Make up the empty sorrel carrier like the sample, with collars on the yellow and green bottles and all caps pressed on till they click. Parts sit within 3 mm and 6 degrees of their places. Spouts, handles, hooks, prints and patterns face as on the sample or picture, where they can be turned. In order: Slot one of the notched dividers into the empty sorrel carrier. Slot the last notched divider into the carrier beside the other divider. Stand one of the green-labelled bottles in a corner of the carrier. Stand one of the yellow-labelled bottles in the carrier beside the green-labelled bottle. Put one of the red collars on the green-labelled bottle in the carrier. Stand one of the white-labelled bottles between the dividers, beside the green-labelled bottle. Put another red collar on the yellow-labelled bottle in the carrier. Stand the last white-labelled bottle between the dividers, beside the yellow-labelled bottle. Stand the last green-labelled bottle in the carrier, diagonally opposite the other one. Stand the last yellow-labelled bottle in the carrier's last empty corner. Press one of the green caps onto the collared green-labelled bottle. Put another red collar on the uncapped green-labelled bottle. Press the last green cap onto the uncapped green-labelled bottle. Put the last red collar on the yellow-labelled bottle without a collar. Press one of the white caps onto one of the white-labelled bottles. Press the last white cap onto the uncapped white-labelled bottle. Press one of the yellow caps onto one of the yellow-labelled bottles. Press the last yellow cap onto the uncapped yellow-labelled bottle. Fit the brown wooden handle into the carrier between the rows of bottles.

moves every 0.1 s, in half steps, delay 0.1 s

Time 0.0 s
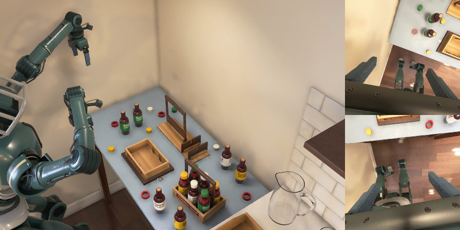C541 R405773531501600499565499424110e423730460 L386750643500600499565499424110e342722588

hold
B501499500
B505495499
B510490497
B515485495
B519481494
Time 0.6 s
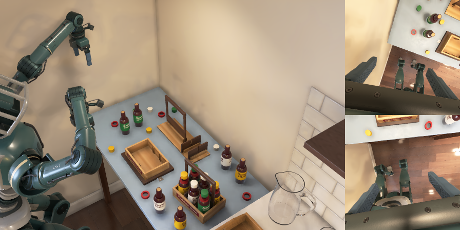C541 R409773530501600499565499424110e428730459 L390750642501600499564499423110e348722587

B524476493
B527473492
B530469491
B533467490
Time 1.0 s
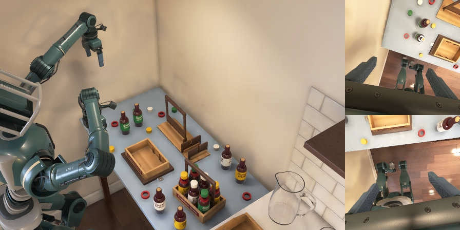C541 R422773528501600499563499422110e439730456 L406750639500600499563499422110e360722586

B535465489
B537463489
B537462489
B537462489
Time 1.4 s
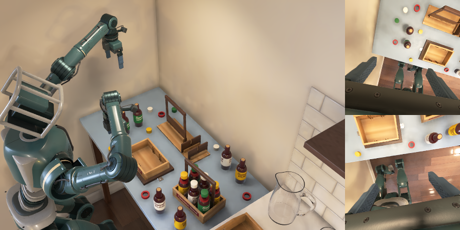C541 R443773522501600499561499420110e458730450 L431750635500600499560499420110e384722583

B537463489
B536465489
B534466489
B531468490
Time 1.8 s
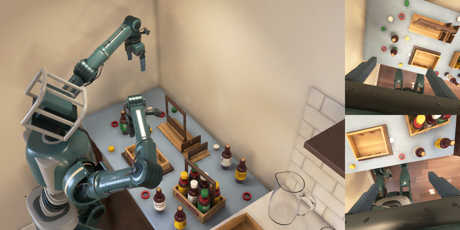C541 R466773516500600499558499418110e478730443 L458750629500600499557499418110e409722578

B528472492
B524476493
B521479494
B517483495
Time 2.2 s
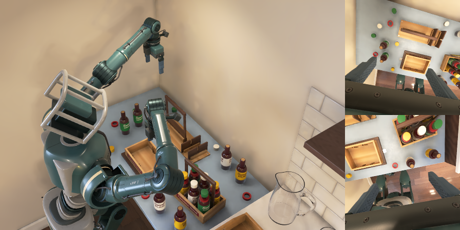C541 R484773510500600499556499417110e494731438 L478751623500600499555499417110e428722574

B512488496
B507493498
hold
hold
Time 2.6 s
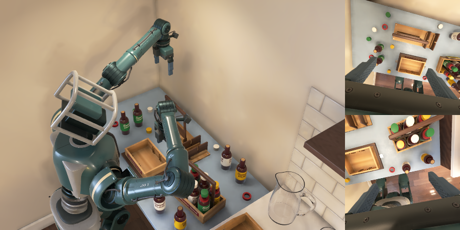C541 R492773508500600499555499416110e501731435 L487751621500600499554499416110e437722572

hold
hold
hold
hold
hold
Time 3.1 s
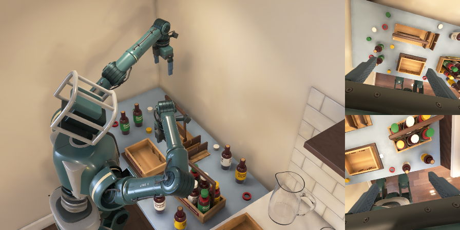C541 R491773508500600499555499416110e501730435 L487750621500600499554499416110e437722572

L500498502498500498500
L502498502499498496500
L502496502499496496500
L504494503497496493500e502504502
L503494507495496491500
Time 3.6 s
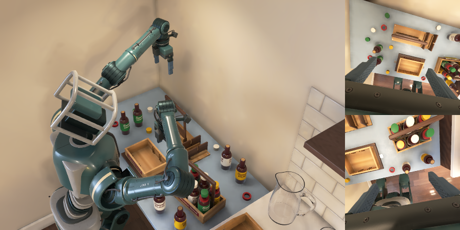C541 R492773508500600499555499416110e501730435 L487750621503600498555497417110e436722573

L505494507495496491500
L505488509496496489500e501502506
L505486509496494487500e504502503
L507484509496494485500e502500502
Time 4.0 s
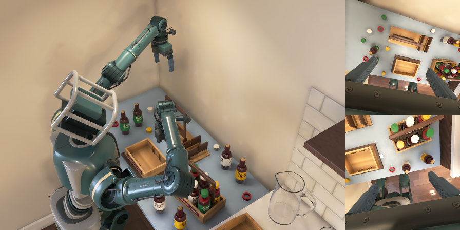C541 R491773508500600499555499416110e501730435 L488748623511599495558489419110e436723574

L507482509495494483500e499500506
L508478512495494481500e499502508
L508476513495492479500e499500506
L508470515495492479500e499500508
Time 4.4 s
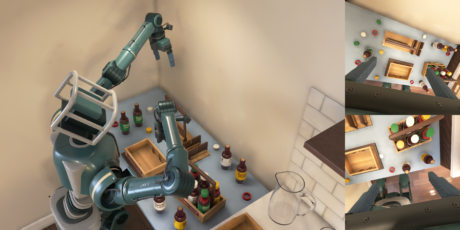C541 R492773508500600499555499416110e501731435 L490743625524597492559479422110e436723575

L510466516496494477500e498502510
L510462514498494475500e498502510
L510458514498494473500e497502508
L508452515499496471500e498502510
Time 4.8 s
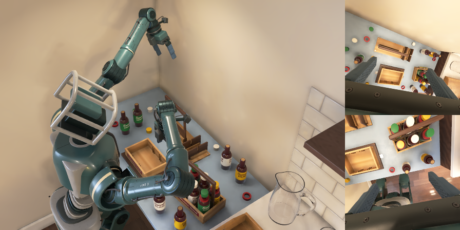C541 R492773508500600499555499416110e501731435 L492736628541591491559466426110e436723578

L508450515499496471500e500502510
L510450512499496471500e500504510
L513450508499498469500e502504511
L513450506497500469500e502508512
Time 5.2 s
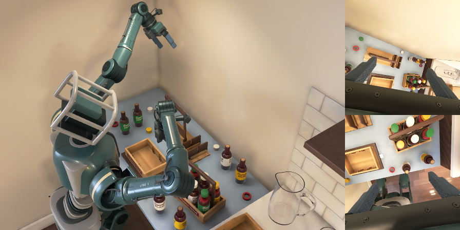C541 R491773508500600499555499416110e501730435 L494726631558581492553455428110e436723579

L513452506495500471500e503510517
L515452505495502471500e505512517
L514452500495502469500e508514515
L513450496497504469500e508516513
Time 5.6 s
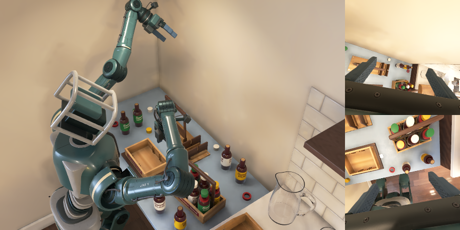C541 R491773508500600499555499416110e501730435 L496715632574566489542442430110e436725583

L512450492497506471500e508516515
L512452488498508473500e507518517
L513460486502510474500e511524518
L515470484504512476500e515530519
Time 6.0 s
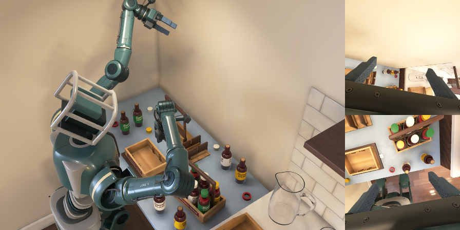C541 R491773508500600499555499416110e501731435 L499704631587547484524433430110e438730587

L517484483507512481500e519536519
L522498479513514486500e521544520
L528508468516516489500e523550520
L534518457515520492500e521554520
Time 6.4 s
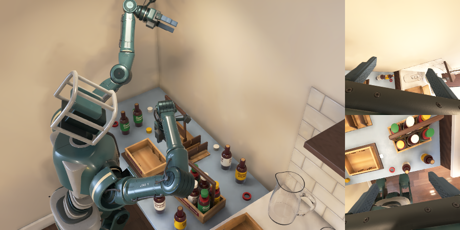C541 R491773508500600499555499416110e501730435 L502701627590538480510435425110e441737590

L536526445517524495500e519556519
L529528438517526497500e515552521
L514518440515526496500e504544525
L494500450513522496500e490526533
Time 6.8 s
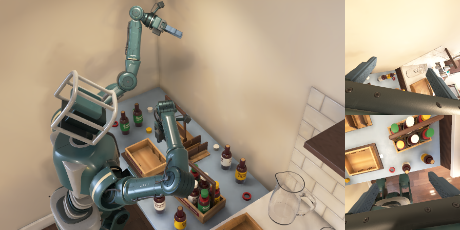C541 R492773508500600499555499416110e501730435 L509706616588537470495445417110e446748594

L472484463511516496500e479510541
L458476471509514497500e465500549
L456480472508510503500e457492550
L461490469509506510500e458488542
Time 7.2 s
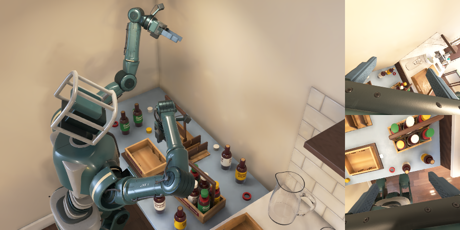C541 R492773508500600499555499416110e501730435 L505704607585538463483453413110e442752603

L469504464512500512500e463488536
L482516462515496517500e467488527
L490528464517494519500e472486520
L493536466517492521500e475486516
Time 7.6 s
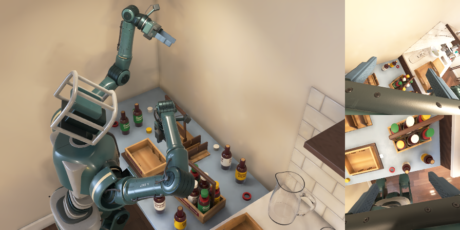C541 R491773508500600499555499416110e501731435 L498705599580551468488461409110e432749612

L497546471514490523500e475488516
L498556477514490525500e475488516
L497562483512490526500e475490516
L494568489509488528500e475490514
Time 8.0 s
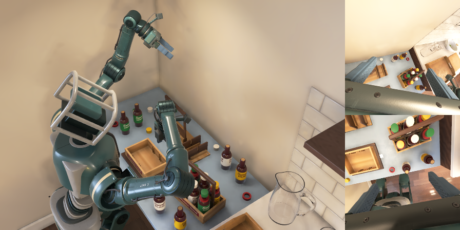C541 R492773508500600499555499416110e501730435 L497716593571568481501471404110e427747615

L493572495508488528500e475492514
L492574501507488530500e473494514
L487576506505488529500e478494512
L484576510503486529500e478496512
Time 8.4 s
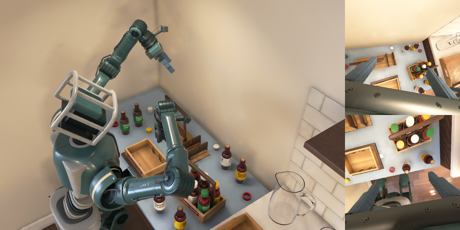C541 R492773508500600499555499416110e501731435 L496730592559580490514478403110e423746618

L482574511503486529500e476496512
L480572513502486527500e480496511
L477570514500486526500e480500511
L475566516500486526500e482498509
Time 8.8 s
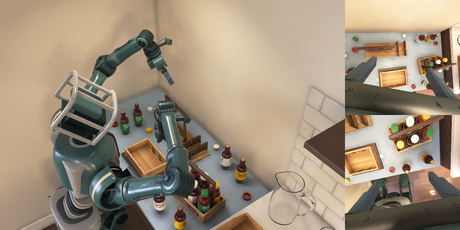C541 R492773508500600499555499416110e501731435 L492748595539592498529486405110e417745621

L473562516500486524500e482498509
L473558514498486522500e482500509
L473554514498488522500e485500508
L473548514499488520500e487500506
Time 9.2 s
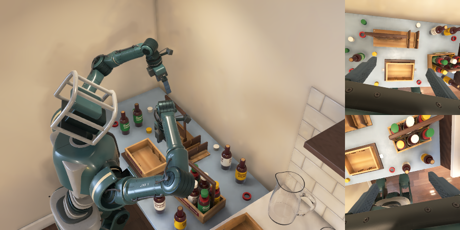C541 R492773508500600499555499416110e501730435 L486762598522598501541492409110e413745623

L474544512499488518500e487500506
L476538510497490516500e487500506
L478532510498492514500e489500504
L480528509498492512500e491498503
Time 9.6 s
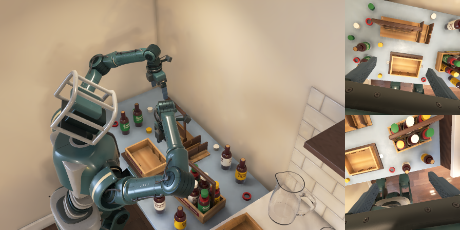C541 R492773508500600499555499416110e501730435 L481770600510599501548496413110e411745624

L483524507498492510500e493500503
L487518506499494508500e495500503
L489514504499496506500e498500502
L493510503499498504500e498498500
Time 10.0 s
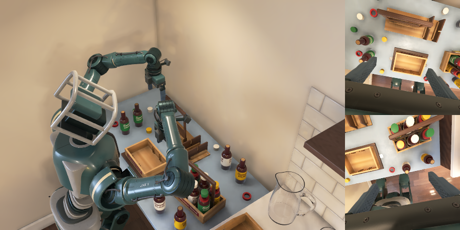C541 R492773508500600499555499416110e501730435 L477775602502600500553499416110e409745625

hold
L500500500
hold
hold
R505512517503500496494 L495502515500500500485e489496502
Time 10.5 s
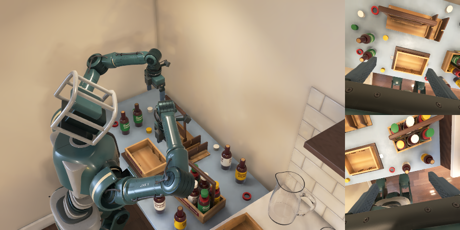C541 R492773508500600499555499416110e501731435 L477776602500600500554500416110e408745625

R510524536505500493480 L488506535500500502460e477492504
R516540560506500489500 L480508559500500500460e467504513
R522552577509500485480 L473510577500500500460e462514518
R526560588511500484500 L471514586500500500462e462518518
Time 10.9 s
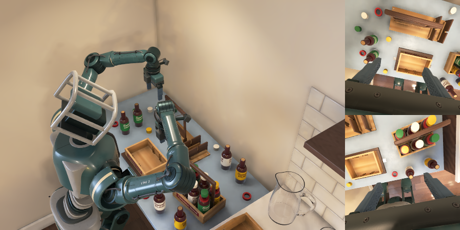C541 R494778515505600502555499416090e502729440 L474777609500600500554500416088e404745626

R527562592513500484480 L474512583e469516515
R527560592513500484500 L479508563
R525560591513500482479 L484506544
R525560591513500482500 L492504523
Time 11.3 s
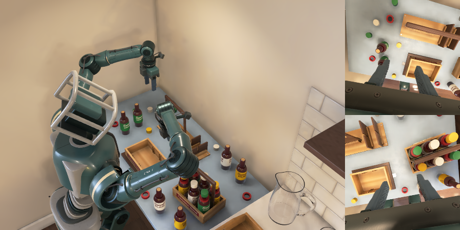C541 R500792536519598511555499416057e506729460 L469780627501600500554500416050e397749630

R527560592513500482479
R527560592513500482500e498512585 L500500500
R527560592513500484489e494516586
R525560591513500484500
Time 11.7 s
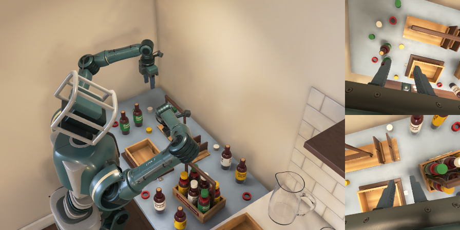C541 R506805556531593519555499416027e506732479 L468780629500600500554500416050e396749630

R527560592513500482500
R527560590513500482500
R526560588513500482500
R523566581513500482500
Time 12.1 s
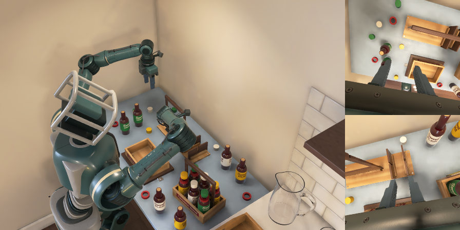C541 R511817573541588526555499416026e505737493 L468780629500600500554500416050e396749630

R521568570511500484500
R514560547508500487500
R508546526508500491500
R505524509
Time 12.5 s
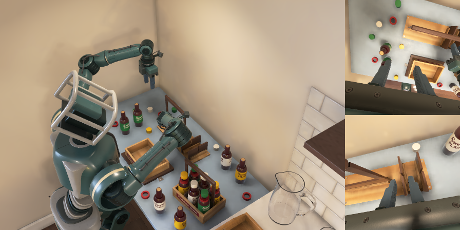C541 R515831587550580532555499416026e502748507 L468780629500600500554500416050e396749630

R502508502
hold
hold
R502516500
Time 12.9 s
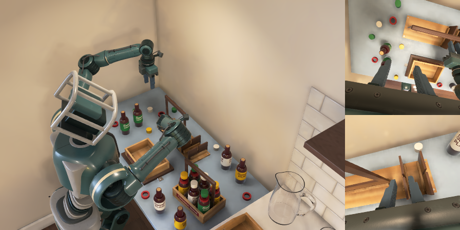C541 R515834589552579533555500416026e502750509 L468780629500600500554500416050e396749630

R504534499
R504550499e511540508
R502552498500500500489e513550508
R500540500e510538504
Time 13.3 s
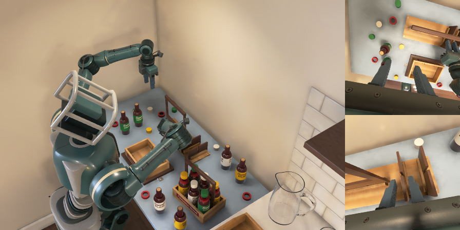C541 R516843588552579533555500416021e504758510 L468780629500600500554500416050e396749630

R500522500e501516504
R500508500e499506504
R500504500
hold
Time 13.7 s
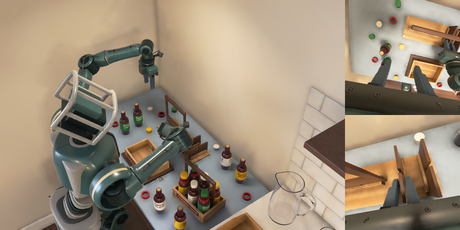C541 R516847589551579534555500416015e504760511 L468780629500600500554500416050e396749630

R502500500500500500485
hold
hold
hold
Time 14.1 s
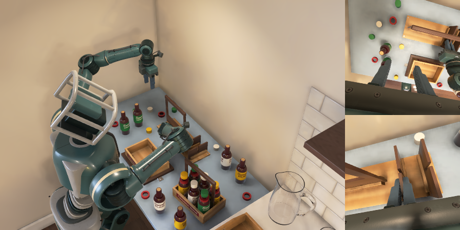C541 R516847589552579534555500416005e504760511 L468780629500600500554500416050e396749630

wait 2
R500484500
R498466500
R494454497
R483450491
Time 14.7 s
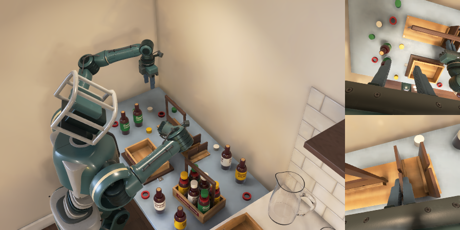C541 R516843589551579534555500416005e504758510 L468780629500600500554500416050e396749630

R459456479
R432464468
R416474459
R408482456
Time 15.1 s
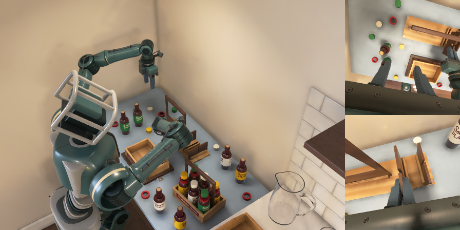C541 R505833583552579534555500416005e502748507 L468780629500600500554500416050e396749630

R406488454
R406488454e469472515
R409490452498502500500
R409494450
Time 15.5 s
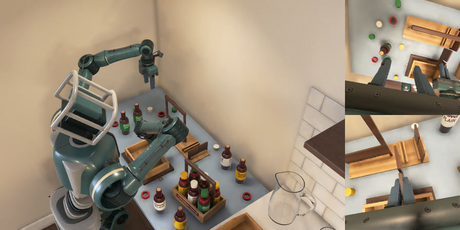C541 R485830573552579534555500416005e496742510 L468780629500600500554500416050e396749630

R413502449
R422508448
R440512457
R460512471
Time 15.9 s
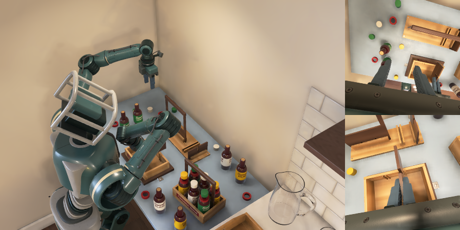C541 R468830564552579533554499416005e491741514 L468780629500600500554500416050e396749630

R480508485
hold
R500500500
hold
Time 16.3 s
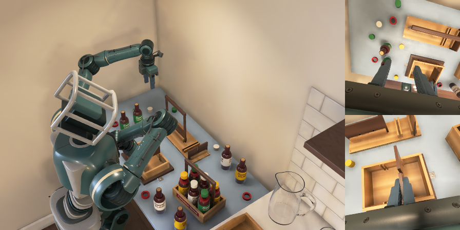C541 R463832560552579533554499416005e489742517 L468780629500600500554500416050e396749630

R500500502498500502500
R502500502494500509500
R502502502491500517500
R504506503491500515500
R504510503495500507500
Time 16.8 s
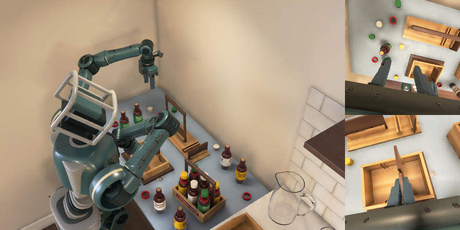C541 R463832560547583530554500416005e492743515 L468780629500600500554500416050e396749630

R504510503
R506510503500500498500
R504512503503500494500
R500516500505500493500
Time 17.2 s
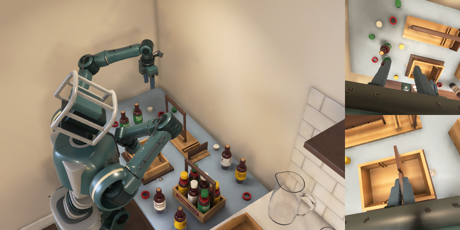C541 R464834561545585528554499416005e493745515 L468780629500600500554500416050e396749630

R498520498505500493500
R498526498505500493500
R496536497505500493500e489534527
R496544497505500493500e495556528
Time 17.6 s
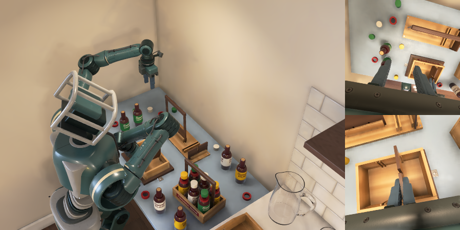C541 R464838560549581531555500416005e490747518 L468780629500600500554500416050e396749630

R496540497503500494500e501552520
R498530500e504540511
R500514500e506522503
hold
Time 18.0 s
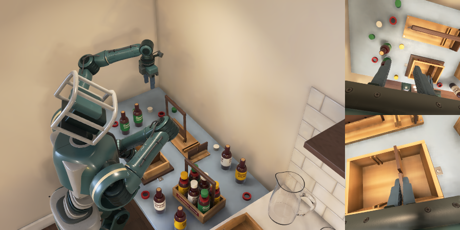C541 R463847560552579533555499416005e491758523 L468780629500600500554500416050e396749630

R500500500
hold
R500500500500500500513 L500502498
Re504506499 L508510487
Re509512497 L517520470500500500495
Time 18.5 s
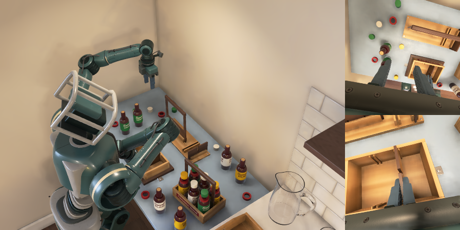C541 R463847560552579533555499416008e491758523 L468780629500600500554500416050e396749630

L529532450
R500496500 L538544433500500500493
R500482500 L543550424
R500462498 L546552422498500500496e547506488
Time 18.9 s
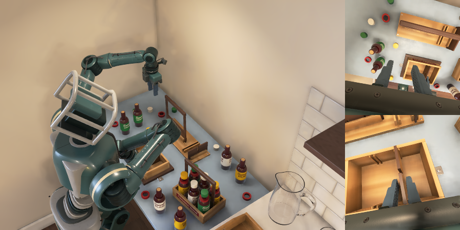C541 R463846560552579533555499416018e492758522 L475788617500600500554500416040e404751629

R504446490497500506500 L547552423e552502482
R510442477492498511506 L549552423500500500496
R522448451487496518500 L555552428
R535456427484496524510 L560554435500500500495
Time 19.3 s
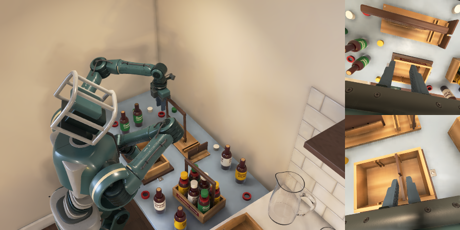C541 R464836558549582531555499417019e496752516 L484798602500600500554500416032e413751626

R541464414481496527500 L568554443
R542470408481496527505 L573554449
R544472406481496527500 L576552456e571520451
R544472406479496527504 L580552461
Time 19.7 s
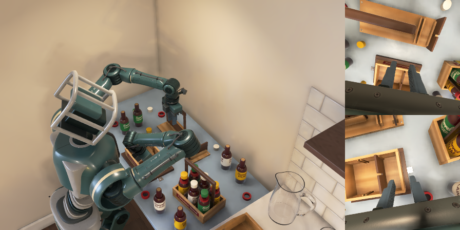C541 R472828540531593522558500418034e512747489 L498810589499600500554500416027e429756618

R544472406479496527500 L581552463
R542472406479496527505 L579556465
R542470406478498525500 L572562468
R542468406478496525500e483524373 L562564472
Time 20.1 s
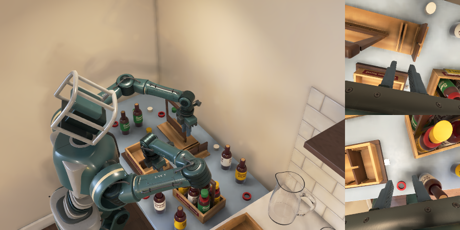C541 R481822520511599509561500421043e517750455 L515822580499600499555500416027e444763604

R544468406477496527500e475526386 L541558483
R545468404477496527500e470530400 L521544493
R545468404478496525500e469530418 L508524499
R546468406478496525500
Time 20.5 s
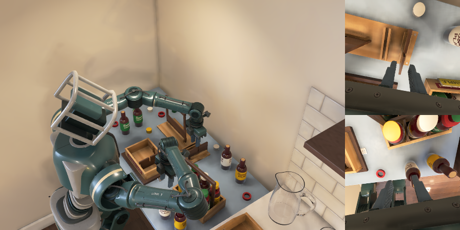C541 R491814497489599492563501423043e510758425 L525835576499600499555500416027e452772593

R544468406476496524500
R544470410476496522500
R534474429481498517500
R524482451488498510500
